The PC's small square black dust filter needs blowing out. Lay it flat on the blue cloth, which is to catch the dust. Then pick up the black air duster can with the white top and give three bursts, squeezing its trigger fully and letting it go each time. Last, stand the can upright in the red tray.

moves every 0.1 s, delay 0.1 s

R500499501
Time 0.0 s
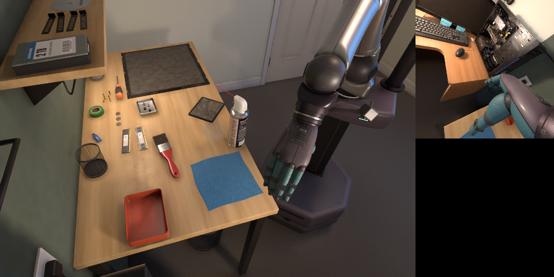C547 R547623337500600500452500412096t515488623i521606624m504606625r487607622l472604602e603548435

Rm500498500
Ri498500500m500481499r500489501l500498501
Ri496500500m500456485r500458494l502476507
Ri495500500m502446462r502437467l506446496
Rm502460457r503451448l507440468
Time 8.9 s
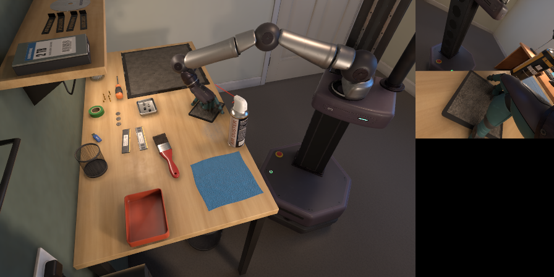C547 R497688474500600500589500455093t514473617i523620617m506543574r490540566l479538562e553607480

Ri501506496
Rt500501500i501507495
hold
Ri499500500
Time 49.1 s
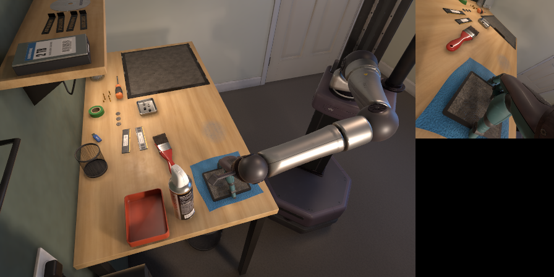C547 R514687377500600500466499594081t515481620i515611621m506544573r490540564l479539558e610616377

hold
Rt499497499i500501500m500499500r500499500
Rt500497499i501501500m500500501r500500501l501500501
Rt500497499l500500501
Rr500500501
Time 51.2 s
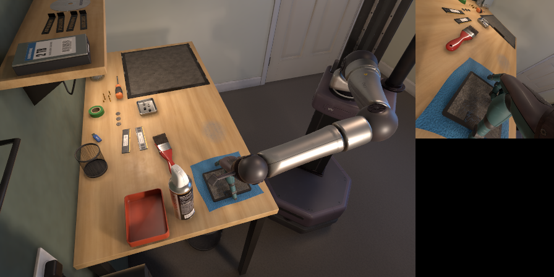C547 R514686377499600500466499594096t514477618i523624615m505553594r489546586l477543576e610616377

R499476500496495505500i501506495m500510508r500508509l500507507
R498477499494492508500i501506495m499511508r500509508l500508507
R498480499492489511500i501505496m499512507r500510508l500509506
R498482499490487513500i501506495m500512506r500511507l500509506
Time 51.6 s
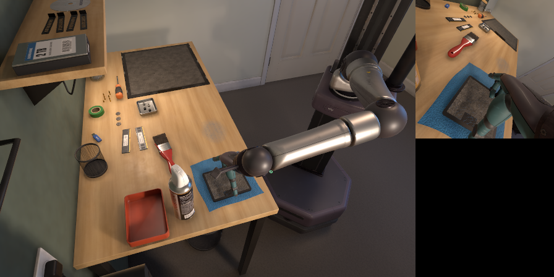C547 R513679376493600495460502591096t514476618i524628612m505566605r489556597l477552586e617610376

R497484499489487515500m500513505r500512506l500509505
R496484498488487516500i500501499m500512504r500513506l500507504
R495486498488488516500i500501499m500509504r500511505l500505504
R495486498488489516500i500502498m500507504r500508504l500503503
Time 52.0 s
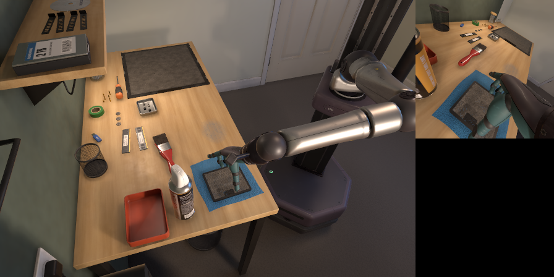C547 R511673375478595479445505583096t514476618i525631610m504582612r488572606l477563593e627603376

R494487497487490516500m500505504r500506504l500503503
R493487496487491517500m500505503r500504504l500503503
R492488496487492517500m500505503r500504503l500503503
R492488496487493518500m500505503r500504503l500503503
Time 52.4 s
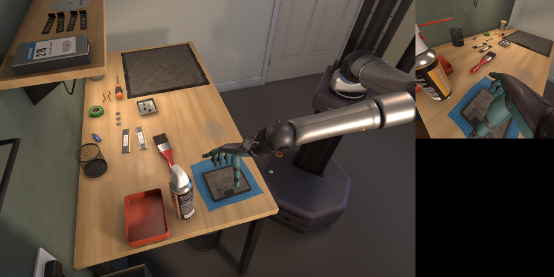C547 R509668372463585461434506575096t514477618i524631610m504589617r488580612l477567597e632595378

R491489496487494518500m500505503r499505503l500503503
R490489496487495519500m500505503r499505503l500504503
R490489496488497520500m500505502r500505503l500504502
R490489495488498520500m500505502r500505502l500504502
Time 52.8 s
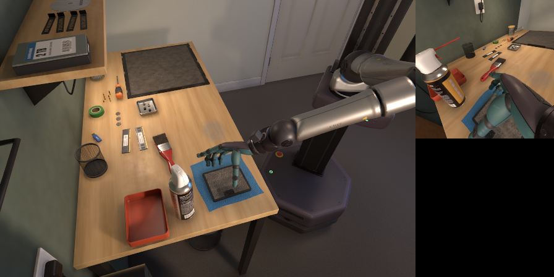C547 R505664370450568446427502569096t514476618i524631610m504597621r488586616l476572601e626583384

R491489494489499521500m500505502r500505502l500504502
R491490493489499521500m500505502r500505502l500504502
R491491493490500522500m500505501r500505502l500504502
R490492493491501522500m500506501r500505501l500505501
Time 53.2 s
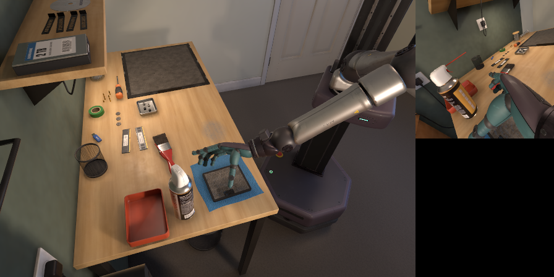C547 R501660367437546438427492568096t513476618i524631610m504603624r488593619l476577604e619583385

R490493493492502522500m500506501r500506501l499505501
R490493492493502522500m500505501r500506501l499505501
R490493492494503522500r500505501l499504501
R489494492495503522500r500505501l500504501
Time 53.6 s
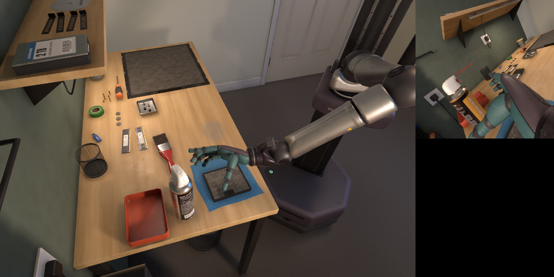C547 R497656364426521436432480571096t513476618i524631610m504611625r488601620l475584605e618596379

R488494491495503522500r500505500l500504500
R486495491496502520500r499506500l500505500
R486495490497502516500r499506499l499505500
R486496491498501511500l499504500
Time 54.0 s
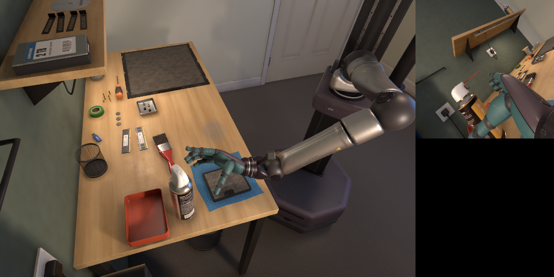C547 R492653361422498438442467574096t513476618i524631610m504611625r487608621l475590606e614611376

R491497494l499504500
Rr500501500l499505499
R499499500l499505499
Rl499505499
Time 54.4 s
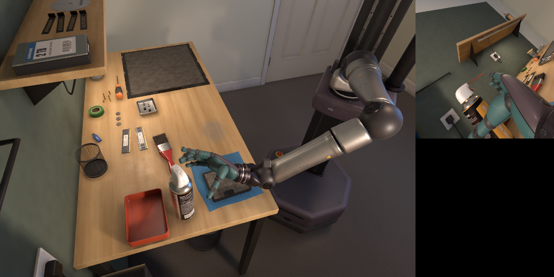C547 R489653359422492438445464575096t513476618i524631610m504611625r487611620l474596605e612614376

Rl499504499
R499499500l499505498
R494499496l499506497
R487498491500501500500
R479498485l499503498
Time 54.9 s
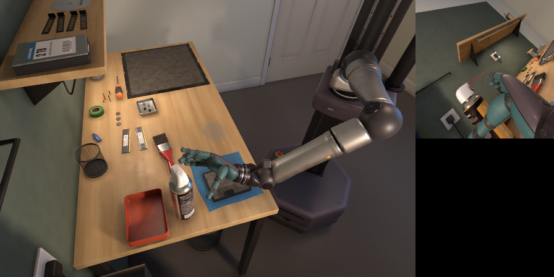C547 R488652357422492438444465575096t514476618i524631610m504611625r487611620l472605602e610615377

R474497480
R472496478
R474495479
R478494482
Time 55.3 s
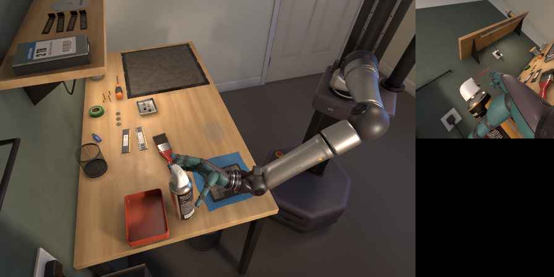C547 R479652350421492439445464576096t514476618i524631610m504611625r487611620l471606601e602618379

R484495486
R488495489
R490495492
R494496495
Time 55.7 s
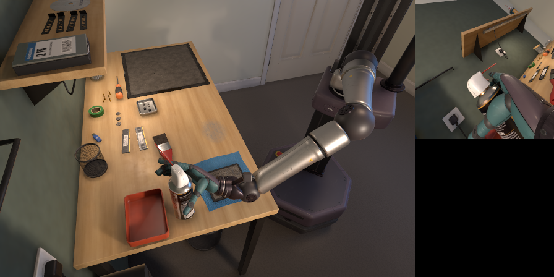C547 R473650345421492439445464576096t514476618i524631610m504611625r487611620l471606601e597620381

hold
hold
hold
R500499501t501510504m500486501r501489502l500494504
Rt501511505m499481502r500482504l499485507
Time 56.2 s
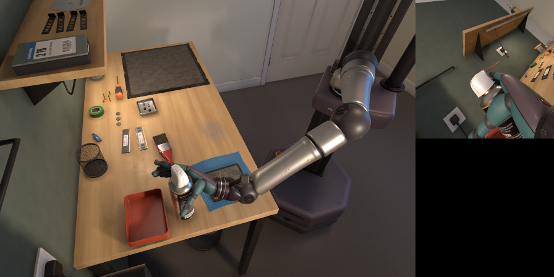C547 R472649344421492439445464576096t514477618i525632609m504610625r487611620l471606601e597621382

Rm499482501r498482503l496484507
Rt499493497m499482499r496481502l497484506
Rm500482498r498482500l498483504
Rt500498499m501483497r500482499l500483503
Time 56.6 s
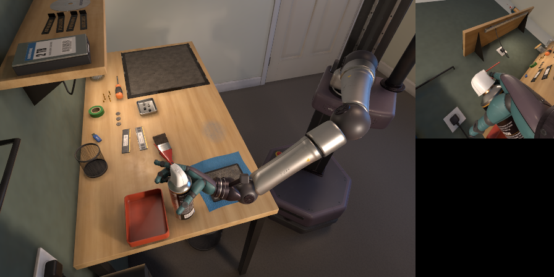C547 R472649344421492439445464576096t514481620i525632609m503585626r484586624l467587610e597621382

Rt501510504m501483495r502483497l502484501
Rt502511504m501484494r502483496l505485500
Rt502515505m501485493r503484495l506486498
Rt501513503m500485492r502484494l506486497
